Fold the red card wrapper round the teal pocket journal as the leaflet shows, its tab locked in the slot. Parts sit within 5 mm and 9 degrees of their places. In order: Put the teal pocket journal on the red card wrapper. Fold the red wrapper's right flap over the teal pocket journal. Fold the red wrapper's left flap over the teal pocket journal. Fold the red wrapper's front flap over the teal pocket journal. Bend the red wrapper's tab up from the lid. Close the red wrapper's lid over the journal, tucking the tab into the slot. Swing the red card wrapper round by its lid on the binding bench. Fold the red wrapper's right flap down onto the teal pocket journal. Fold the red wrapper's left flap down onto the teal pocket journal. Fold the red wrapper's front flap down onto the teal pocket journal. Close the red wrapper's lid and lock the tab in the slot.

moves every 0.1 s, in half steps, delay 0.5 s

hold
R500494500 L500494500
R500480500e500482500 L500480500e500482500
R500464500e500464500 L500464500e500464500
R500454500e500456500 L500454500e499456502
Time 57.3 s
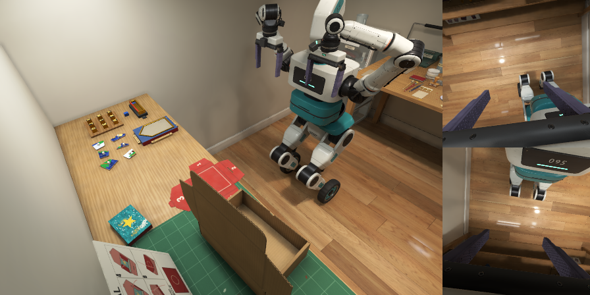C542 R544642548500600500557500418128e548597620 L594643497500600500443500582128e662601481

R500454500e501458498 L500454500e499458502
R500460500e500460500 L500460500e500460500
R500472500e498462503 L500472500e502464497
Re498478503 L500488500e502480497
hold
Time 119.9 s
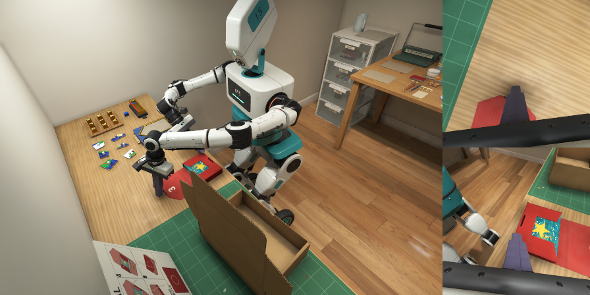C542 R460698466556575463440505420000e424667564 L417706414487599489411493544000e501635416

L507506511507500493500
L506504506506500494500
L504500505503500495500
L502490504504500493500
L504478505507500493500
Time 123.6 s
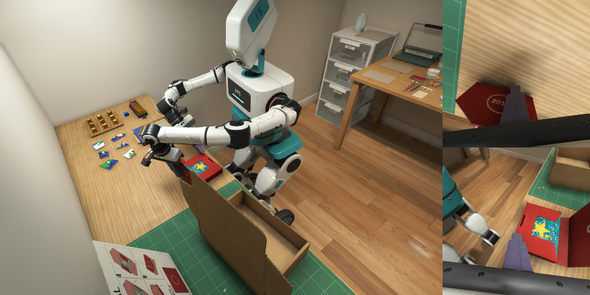C542 R460698466556575464440505420000e424667563 L437701437516598514410509543000e501634417

R504512505 L547502515506502525500
L533502511507502519500
R502512504 L518502509506502509500
L503502502503502502500
L495504497
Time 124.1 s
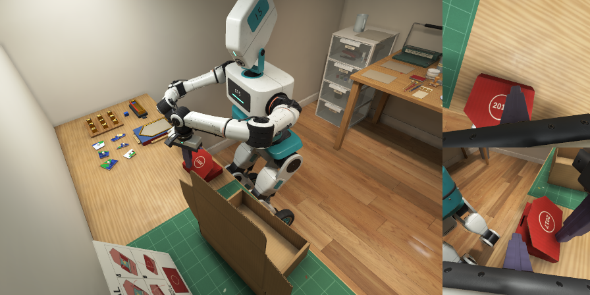C542 R460698466555575463440505420000e424668564 L448696445492600504410491542000e519626406

hold
L497502498
hold
L498502499
hold
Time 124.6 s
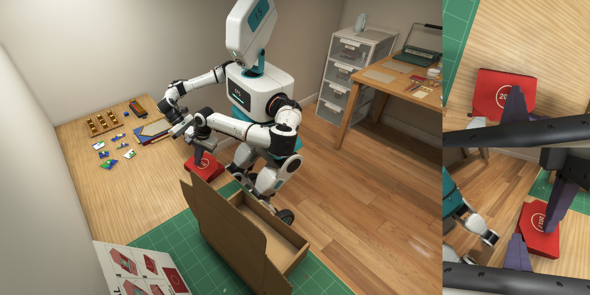C542 R461698467555575463440505420000e424668564 L455696447477597508413475543000e533628399

L497502498
hold
L497502498
L497502498
hold
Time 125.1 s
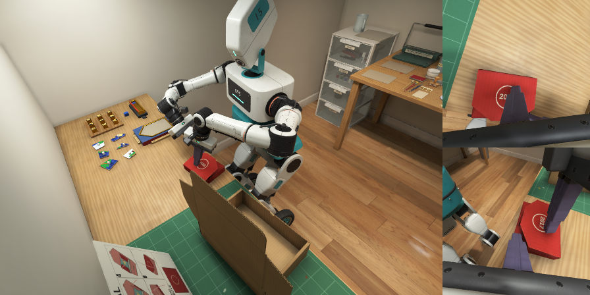C542 R461698467555575463440505420000e424668564 L455696447477597509413476543000e532628399

hold
L499504497500490500500e502492501
L499506497500482500500
L501506498500488500500
L503508499
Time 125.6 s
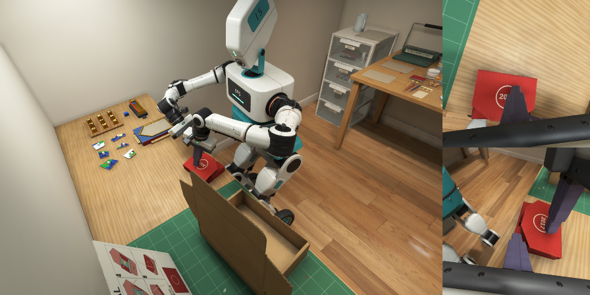C542 R461698467555575463440505420000e424668564 L454696446477597509413476543000e532628399

R502512504 L508506503
L515504507
L517502511
R502512504 L516504512
L515508514
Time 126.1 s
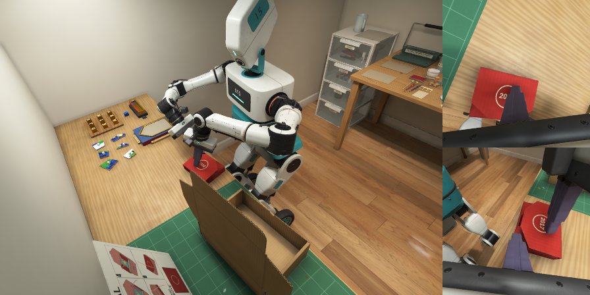C542 R461698467555575463440505420000e424668564 L454697446477597507410476535000e532627399

L513510513
L507510507
L502510504
hold
hold
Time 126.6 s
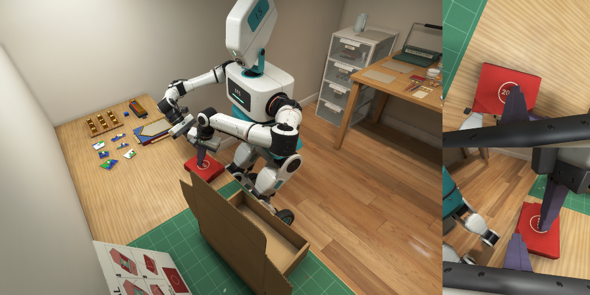C542 R461698467555575463440505420000e424668564 L459698449476597507410476535000e534628399

R499492506503500502510
R495472511503500502537 L502506501
R488454516 L502490501
R482450522500498500540 L503474499500500500522
R479452522500498500540 L509458489
R479454522500500500540 L518450478500500500540
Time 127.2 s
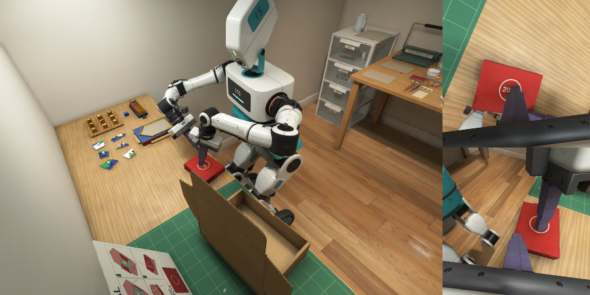C542 R461698467555575463440505420000e424668564 L459699449476597506410475535000e534628399

R480458521500500500540 L527454472501500498540e541488495
R477458521500500500540 L530458471500500500540
R477458521502500501538 L531460470500500500540
R481462519 L531460470500500500540
R488476511 L531462470499500497540
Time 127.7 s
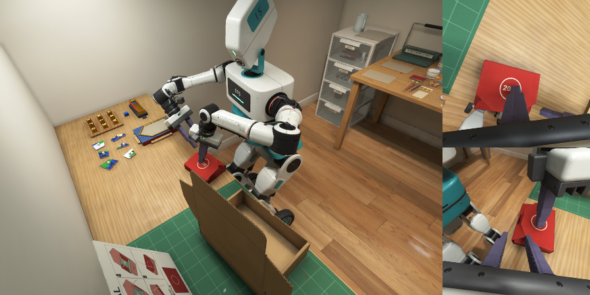C542 R457687472555575464440505420050e422662567 L460694449476597506410475535000e536626399

L529462469498500499540
L528462470500500500527
L526466474
L515480483
hold
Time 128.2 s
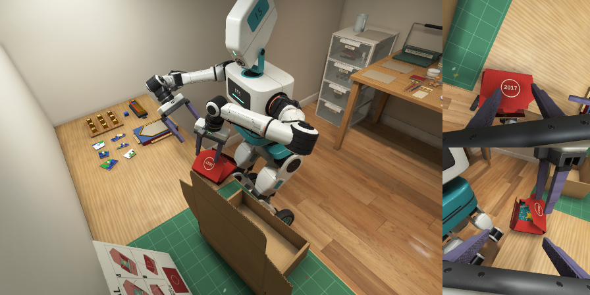C542 R451676477554576464440505420128e421656570 L468682441476597507410475535081e548625397

hold
hold
hold
hold
R502502501
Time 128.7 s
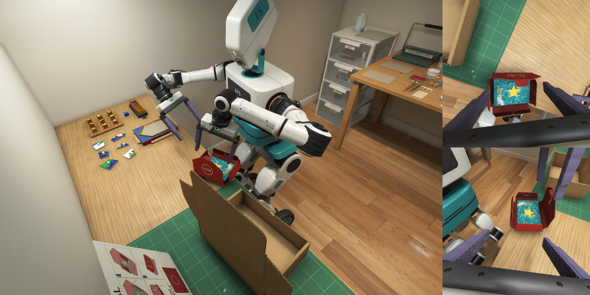C542 R451674478554576464440505420128e421655570 L475672434476597507410475535127e556627396

Re500498504
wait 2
R498500473499498502484 L500476500
R495500443499496506461 L500454500500500500460
R495500421497494508500 L500464500500500500460e497480508
R494500411496494510460 L500484500500500500460
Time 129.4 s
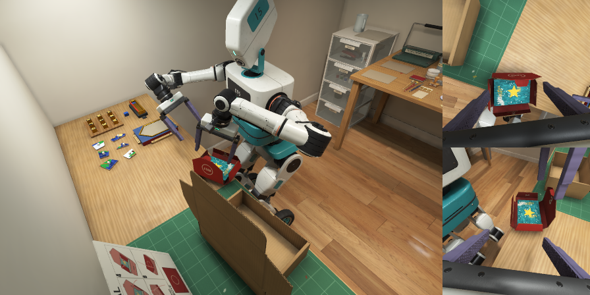C542 R451675478554576464440505420128e421655570 L475673434476597507410475535127e556627396

R494500407497494512460 L500492500
R496502408497492512461 L500494500
R502510414496494510500 L500494500500500500460
R509520425497496508496 L500494500500500500460
R519530446 L500496500500500500460
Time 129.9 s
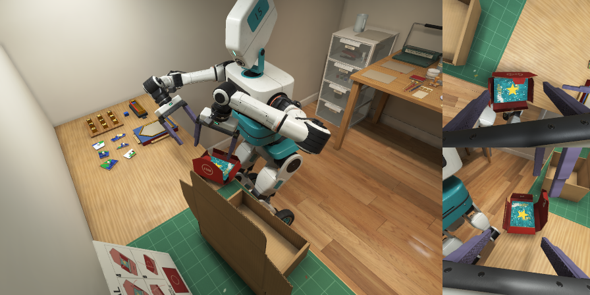C542 R450675467553577465443502418109e423652559 L475666434476597507410475535127e555624397

R528538463498500503497 L500498500500500500460
R530542474 L500500500500500500471
R533542478499502502497 L500500500
R530542479
R526536481
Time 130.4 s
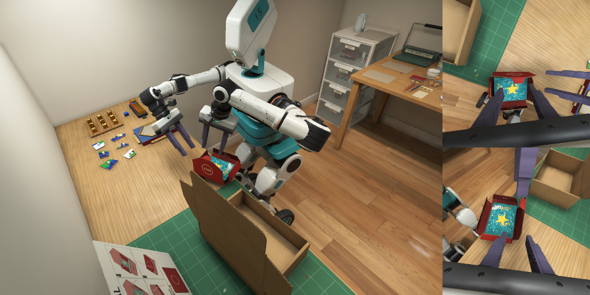C542 R450677444549581468449497414045e433646535 L475664434476597507410476535049e555623398

R516522489
hold
hold
hold
hold
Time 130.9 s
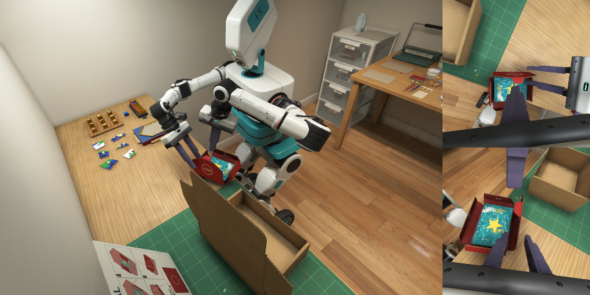C542 R459688436547582467448495414039e436651531 L475664434476597507410476535000e555623398

hold
L502498501
hold
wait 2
R500500500500500500460
hold
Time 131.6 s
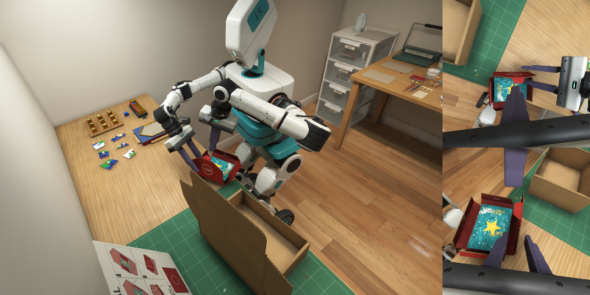C542 R461691435547582467448495415039e437653530 L475664434476597507410476535000e555623398

hold
hold
hold
hold
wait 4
R485500505500506500500 L482504506498510496500
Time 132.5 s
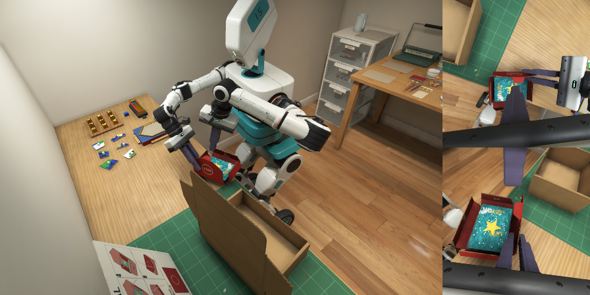C542 R461691435547582467448495415002e437653530 L475664434476597507410476535000e555623398

R469500511500512500500 L466506509495518492500
R462502516498516499500 L458508514494522491500
R464500516500516500500 L458508514494524491500
R464500516500514500500 L459506512494524491500
R464500513500514500500 L458506511494522491500
R464500516500516500500 L457506513494522491500
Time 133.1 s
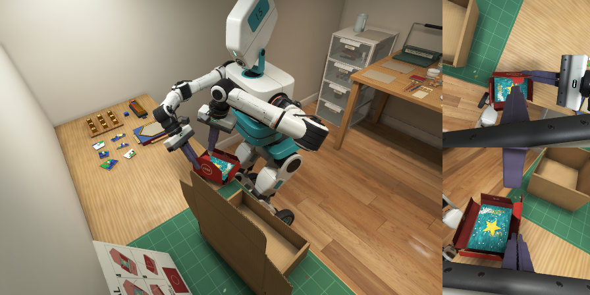C542 R459691436546582465446495416001e436653531 L473664434479597507411478540000e553622398

R464500516500516500500 L457508513495524490500
R464500516500516500500 L457506513494524491500
R465500514501514498500 L458506511494524491500
R465500514501514498500 L459506512495522492500e449490532
R467500512500514500500 L463506510495520492500
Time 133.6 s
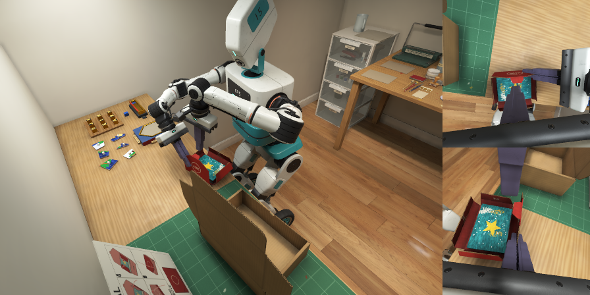C542 R448691440540582459434495425001e431654539 L461666438489599505420489559000e536617402

R480500509 L480502506
R495500504500502500500 L494502501
R500500500 L499500497499500502500
hold
L499504502
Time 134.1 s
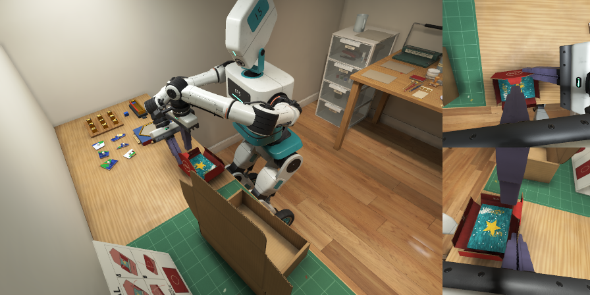C542 R439691444534582453423495436001e427654546 L450668441499600501435499576000e519615411

L500518500
L499532497
L499534497
L500528500
L497522498
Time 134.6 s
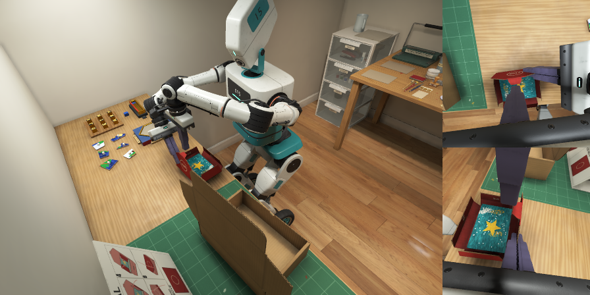C542 R437691444533582452422495438001e426654548 L448668442500600500438500578000e516615413

L495516497
L495508497
L500502500
L507496504
L511492509
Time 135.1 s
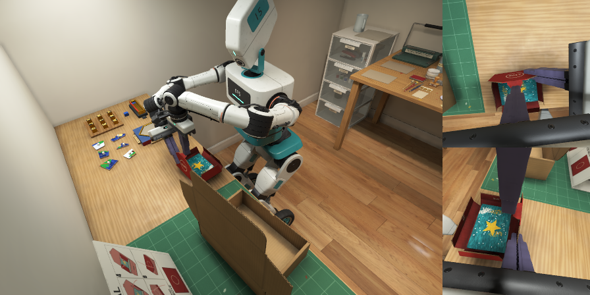C542 R437691444533582453422495438001e426654548 L448675441500600500438500578000e516618411

L513486510
L513484510
L508488505
hold
L500500500
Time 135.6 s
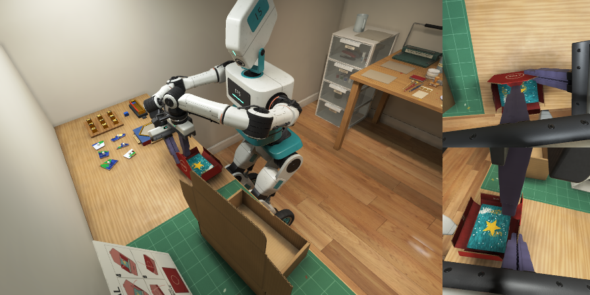C542 R437691444533582453422495438001e426654548 L448677442500600500438500578000e515619411

hold
hold
hold
R500500500500500500521 L521514489504498505521
L543528477507498507540
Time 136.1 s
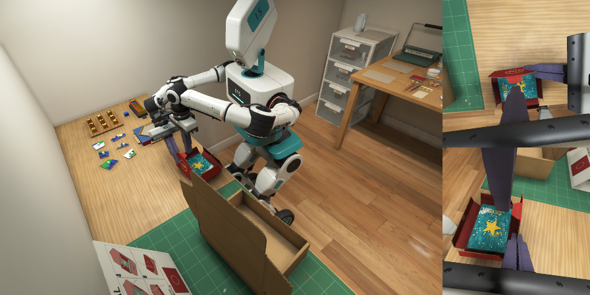C542 R437691444533582453422495438001e426654548 L450674443500600500438500578000e517617411

L561538467511500509540
R498500503 L567544464514500508540e596536449
R487496518500502500500 L570548463514500508540e601544455
R473490535502504501500 L566548466511500509540e598550464
R462486554504508500500 L548556476508500505522e574548476
